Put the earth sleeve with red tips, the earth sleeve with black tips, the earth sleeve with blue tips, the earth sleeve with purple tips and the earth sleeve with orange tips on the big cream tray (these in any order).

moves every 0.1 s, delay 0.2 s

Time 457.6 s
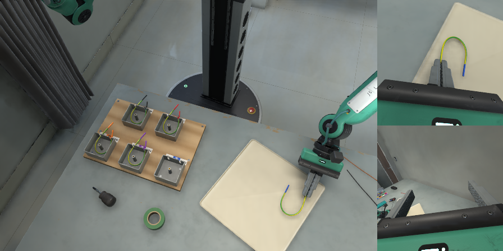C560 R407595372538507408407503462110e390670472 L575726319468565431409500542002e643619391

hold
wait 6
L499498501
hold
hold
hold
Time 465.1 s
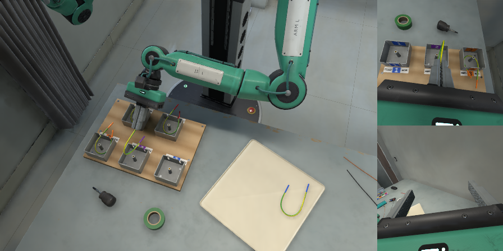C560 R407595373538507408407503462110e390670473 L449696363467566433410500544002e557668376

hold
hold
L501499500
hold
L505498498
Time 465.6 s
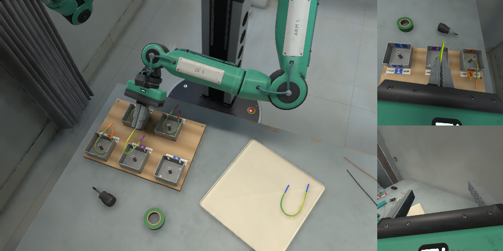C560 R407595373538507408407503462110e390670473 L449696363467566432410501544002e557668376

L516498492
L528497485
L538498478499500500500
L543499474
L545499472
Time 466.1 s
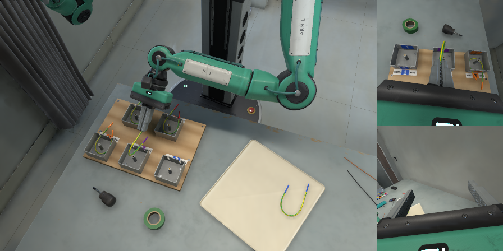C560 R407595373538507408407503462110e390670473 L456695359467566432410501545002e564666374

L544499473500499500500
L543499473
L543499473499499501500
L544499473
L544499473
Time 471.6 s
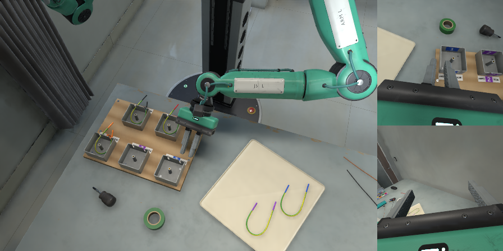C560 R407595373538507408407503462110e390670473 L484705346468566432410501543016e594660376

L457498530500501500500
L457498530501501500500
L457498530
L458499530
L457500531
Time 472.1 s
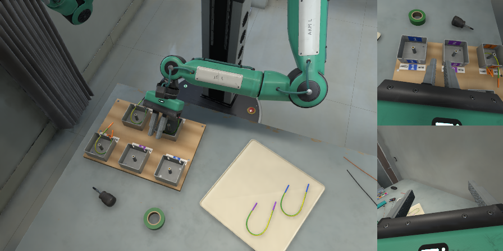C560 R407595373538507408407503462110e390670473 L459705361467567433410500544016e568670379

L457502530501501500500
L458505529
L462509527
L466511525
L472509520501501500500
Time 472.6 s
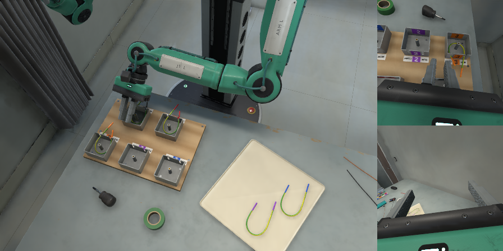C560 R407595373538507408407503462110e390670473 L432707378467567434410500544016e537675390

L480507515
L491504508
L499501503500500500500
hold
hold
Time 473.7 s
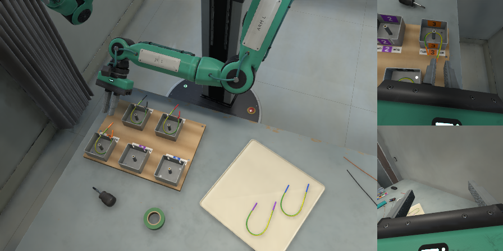C560 R407595373538507408407503462110e390670473 L420711386467568434411500545016e527675395

hold
L494508488
L488517477
L490521479
L494520486
L497514493
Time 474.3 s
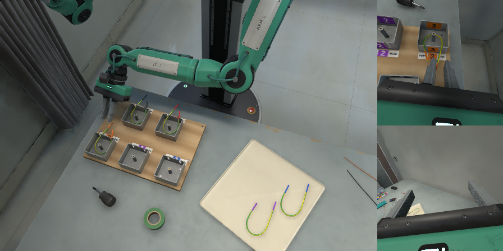C560 R407595373538507408407503462110e390670473 L417715380468568434411501545016e526674395

L500507498
L501503501
hold
hold
L501499500500500500484
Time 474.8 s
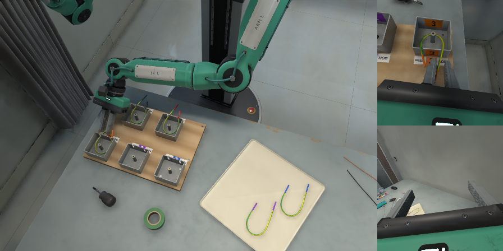C560 R407595373538507408407503462110e390670473 L415722376467568434411501545016e524674395

hold
hold
hold
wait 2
L501491500
L502482500
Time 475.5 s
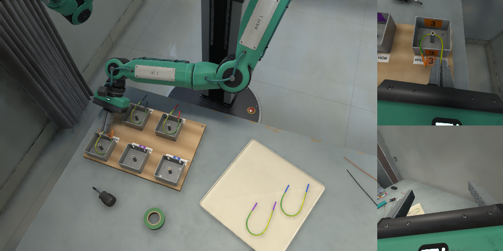C560 R407595373538507408407503462110e390670473 L415723376468568434411501545002e524674395

L503474500
L504468499
L506461497
L509459495499499501500
L510463495
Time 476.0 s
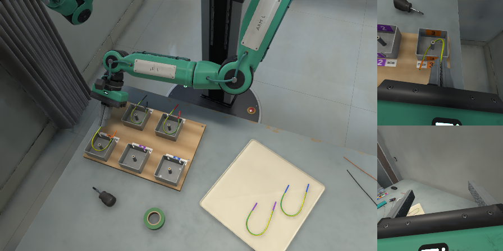C560 R407595373538507408407503462110e390670473 L416710376467568435411500545002e525671391

L509471496
L506485498499500500500
L502495500
hold
hold
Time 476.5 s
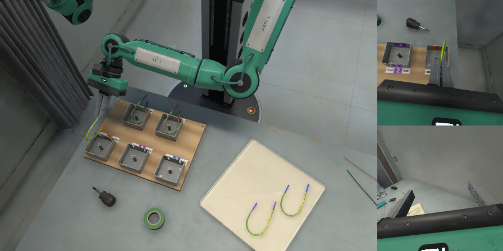C560 R407595373538507408407503462110e390670473 L420695374467567433411500545002e527669387

hold
L502499500
hold
L505499500
L517498496
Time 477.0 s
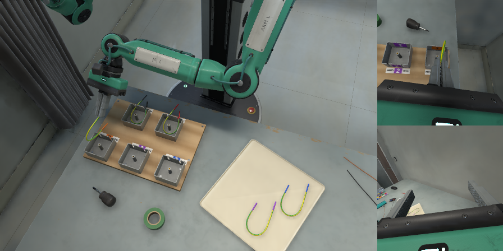C560 R407595373538507408407503462110e390670473 L420695374467567433410500545002e527669387

L531497491499500500500
L543497486
L550499484
L552499483500499500500
L552499483
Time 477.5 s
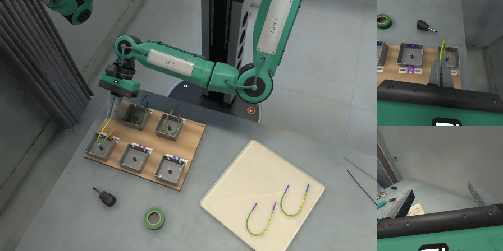C560 R407595373538507408407503462110e390670473 L432695370467566433411501545002e539670382

L552499483
L553499482
L552499482
L552500483499499500500
L552500483
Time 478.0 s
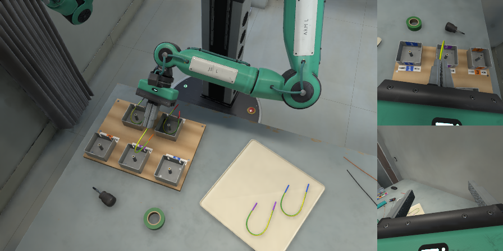C560 R407595373538507408407503462110e390670473 L464695361467567433410500544002e575666376

L552499483
L552499483
L552499483
L552499483500499500500
L551500483
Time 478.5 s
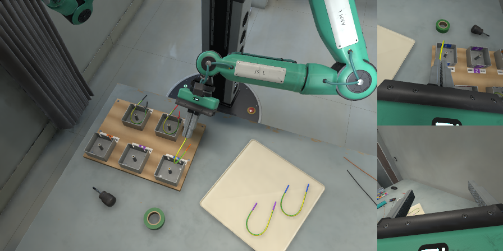C560 R407595373538507408407503462110e390670473 L493695352468566432410501543002e606654377

L552502483
L551505484
L549510484499500500500
L548516484
L546522485500499500500
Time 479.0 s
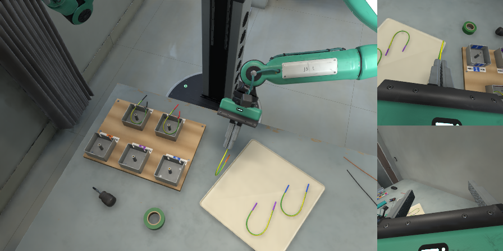C560 R407595373538507408407503462110e390670473 L519696344468566432410500543002e627637382

L544526485
L539529486
L535530487499500500500
L529529489
L524527491500499500500
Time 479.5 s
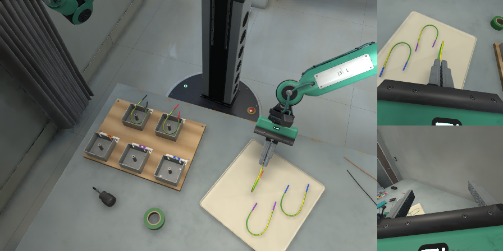C560 R407595373538507408407503462110e390670473 L546711335469566432409500542002e640624390

L518522493
L514517494
L510512496
L506507497
L503502499
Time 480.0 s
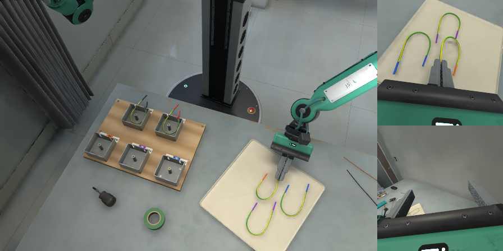C560 R407595372538507408407503462110e390670473 L557723331469566431409500541002e640626392

L501500501
hold
hold
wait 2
L499498502
hold
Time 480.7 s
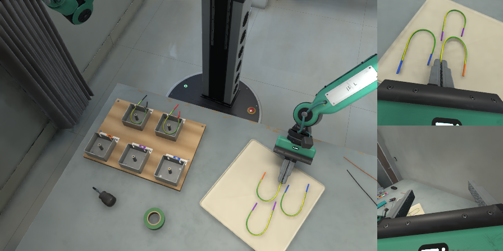C560 R407595373538507408407503462110e390670473 L559726330469566431409500541002e640627392

hold
L499499501500500500514
hold
hold
hold
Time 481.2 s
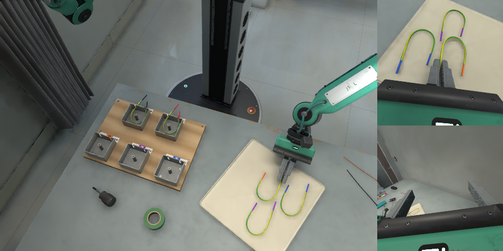C560 R407595373538507408407503462110e390670473 L558725330469566431409500541014e640627392

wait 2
L498488504
L494475508
L489468512
L483467517
L476471524500501500500
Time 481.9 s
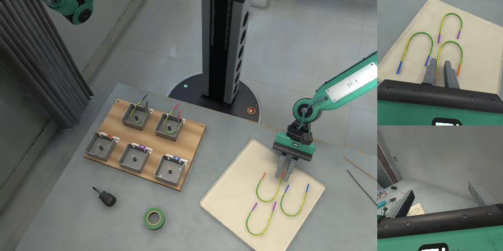C560 R407595372538507408407503462110e390670473 L557720331469566431409500541016e642624392

L470477529
L466485532
L464492534
L464496535
L464498536500501500500e479535496
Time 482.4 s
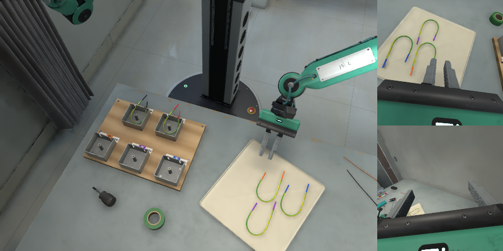C560 R407595373538507408407503462110e390670473 L543707344469566432409500542016e640624391

L464498535
L463498535
L464498535
L465498535500501500500
L464498535
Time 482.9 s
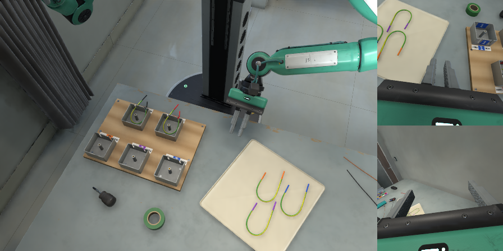C560 R407595372538507408407503462110e390670472 L520705365468566432410500543016e625649390

L464498535
L464499535
L464500535500501500500
L464503535
L465506534
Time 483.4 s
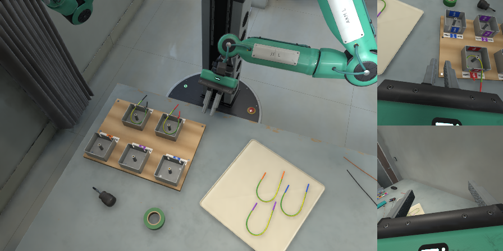C560 R407595373538507408407503462110e390670473 L501705381468566432410500544016e608667394

L468509532e459524515
L471510529e464519514
L476509524501501500500
L483508518
L492505510
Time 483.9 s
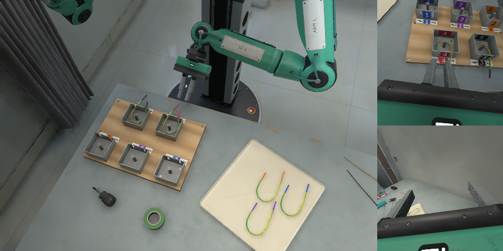C560 R407595373538507408407503462110e390670472 L481708398467566432410501544016e586682402

hold
L501499500
hold
hold
hold
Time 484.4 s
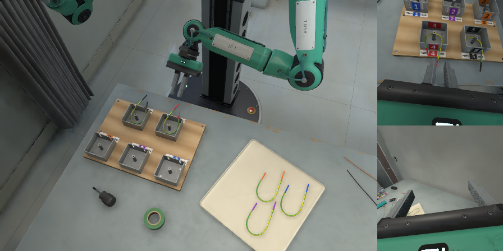C560 R407595373538507408407503462110e390670472 L476711403467566433411500545016e580684405

hold
L502500500
hold
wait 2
L494509489
L487518478
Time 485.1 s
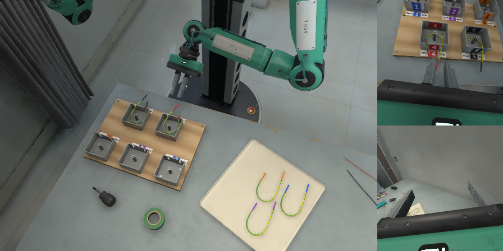C560 R407595373538507408407503462110e390670472 L477711403467566433411500545016e581684405

L489522480
L494521488
L498514494
L500507498
L500503500
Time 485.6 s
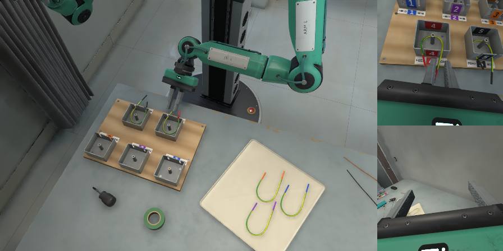C560 R407595373538507408407503462110e390670472 L472721394467566433411500545016e579684402

hold
hold
L501499500500500500484
hold
hold
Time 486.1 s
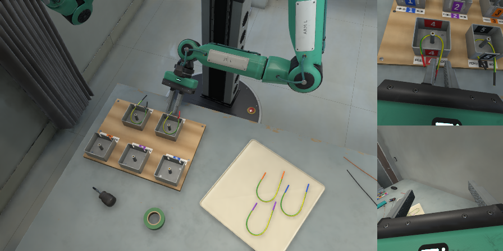C560 R407595373538507408407503462110e390670472 L472722394467566433411500545016e579684402

hold
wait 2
L501492501
L502483501
L502475500
L503468499
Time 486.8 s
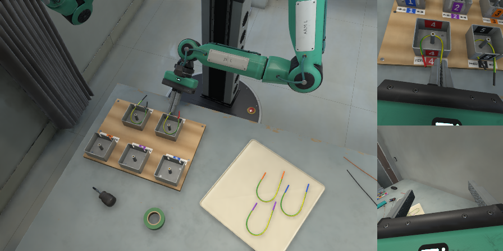C560 R407595373538507408407503462110e390670472 L472721394467566433411500545002e579684402

L506462498499499500500
L509460496
L510464496
L508472497499500501500
L505484498
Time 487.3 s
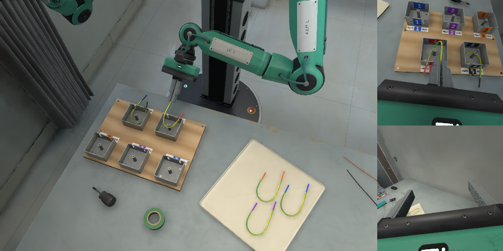C560 R407595373538507408407503462110e390670472 L474703393467566433410501545002e579682399

hold
L501499500
hold
hold
hold
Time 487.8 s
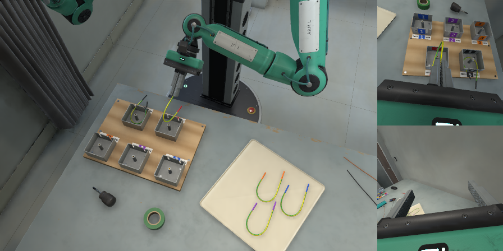C560 R407595373538507408407503462110e390670472 L476695392466565432410500545002e579681397

hold
L509498489
L517497476499500500500
L523498465
L527499458500499500500
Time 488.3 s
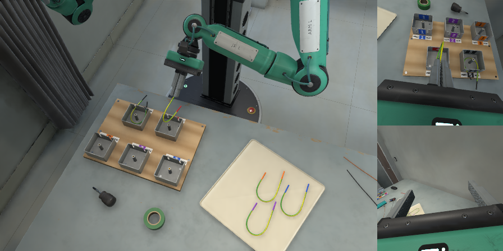C560 R407595373538507408407503462110e390670472 L478695390467565432410501544002e581680396

L528499456
L528498456
L528498457499500500500
L528499456
L527502456
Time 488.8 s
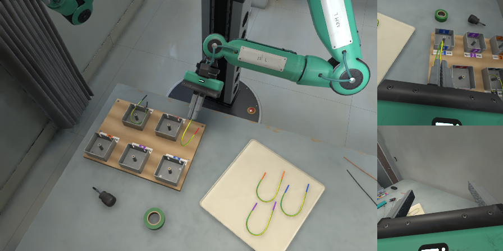C560 R407595373538507408407503462110e390670473 L493695367467565432410501544002e601666387

L527506456500499501500
L527510457
L526515459499499500500
L525521461
L524525464
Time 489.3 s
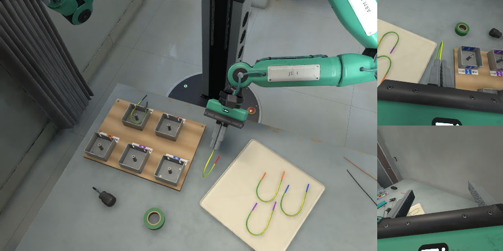C560 R407595373538507408407503462110e390670473 L508698343467565431410500543002e619650383

L524527469
L524528475500499500500
L523529482
L521527488
L519522491
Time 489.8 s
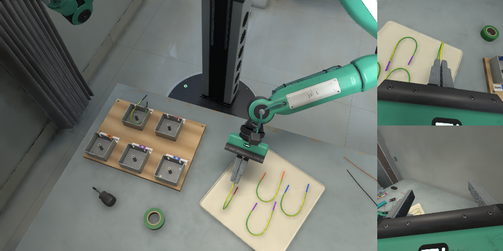C560 R407595373538507408407503462110e390670472 L523713324468564430409501542002e624644384

L515517494
L510513497
L506508498
L503503500
L501500501
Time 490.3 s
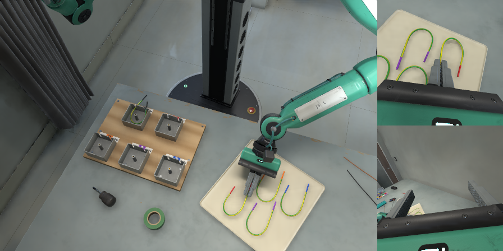C560 R407595373538507408407503462110e390670472 L532725319469564430409500541002e626645387

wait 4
L499498502
hold
hold
hold
L500499501500500500514
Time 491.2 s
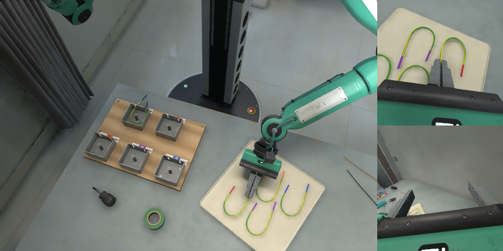C560 R407595373538507408407503462110e390670473 L533725319469564430409501541002e626645387

hold
hold
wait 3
L498487504
L495475509
L490468515
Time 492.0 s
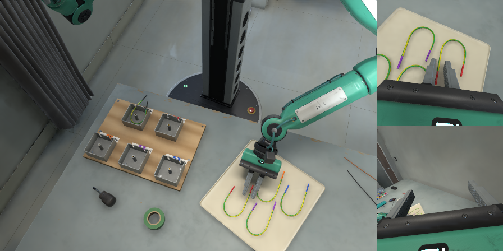C560 R407595373538507408407503462110e390670473 L532725319469565430409501541016e627644387

L484466520
L477470528
L471478535499501500500
L468487538
L466494540
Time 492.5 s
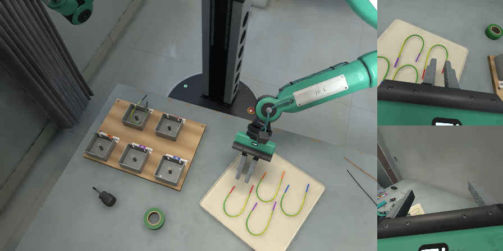C560 R407595373538507408407503462110e390670473 L525710328469565430409501541016e627642385

L466498541
L466498541
L466498541500501500500
L466498541
L467498541
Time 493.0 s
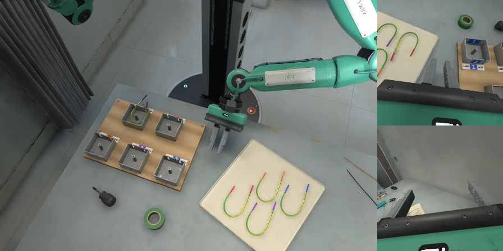C560 R407595373538507408407503462110e390670472 L506706349468564430409501542016e615657387

L467498541
L467498541
L466499542501500500500
L467498541
L467498541500501500500
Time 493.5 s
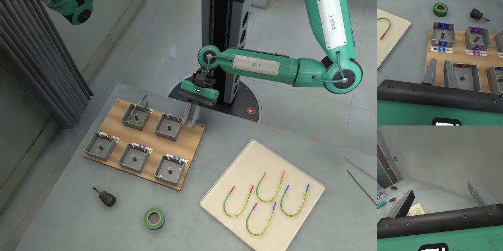C560 R407595373538507408407503462110e390670472 L486705371468564430410501543016e595673393

L467499540
L467500540
L467503540
L468506540
L470508537
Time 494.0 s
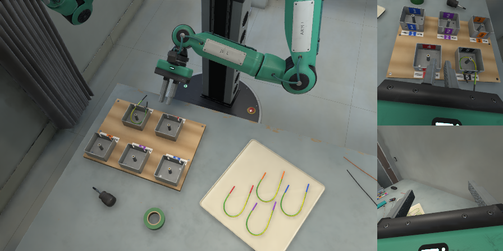C560 R407595373538507408407503462110e390670472 L466705393467564431410501544016e571685403

L473510534501501501500
L479510527
L485509520500501500500
L493504511
hold
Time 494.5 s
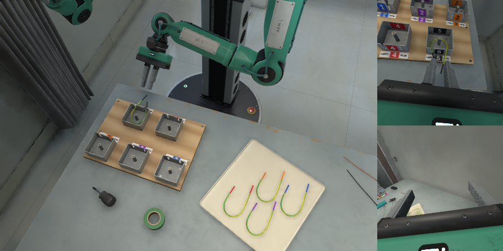C560 R407595373538507408407503462110e389670472 L448710413466564431410501544016e551690416

hold
hold
hold
hold
L501500500
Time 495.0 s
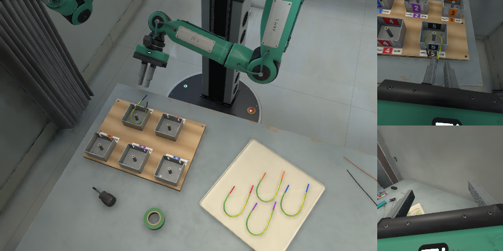C560 R407595373538507408407503462110e390670472 L447711414466564431411501545016e551690417

L502500500
hold
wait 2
L497504492
L492510485
L491514482
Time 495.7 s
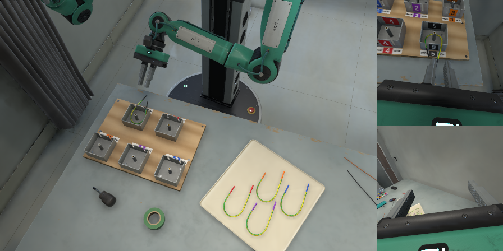C560 R407595373538507408407503462110e390670472 L447711414466564431411501545016e551690416

L492517483
L495517487
L498514494
L500510498
L500505499
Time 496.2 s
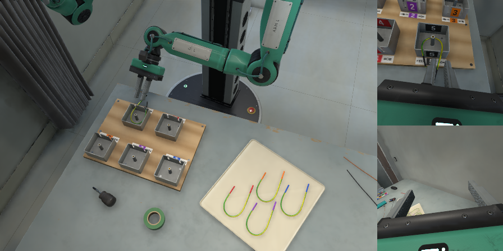C560 R407595373538507408407503462110e390670472 L443719405466564431411501545016e550689414

hold
hold
L502499501500500500484
hold
hold
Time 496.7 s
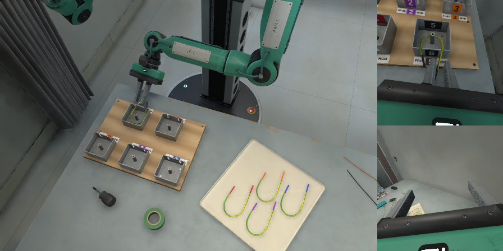C560 R407595373538507408407503462110e390670472 L442722405466564431411501545016e550689414

L501499500
hold
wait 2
L501491501
L501482500
L502475500
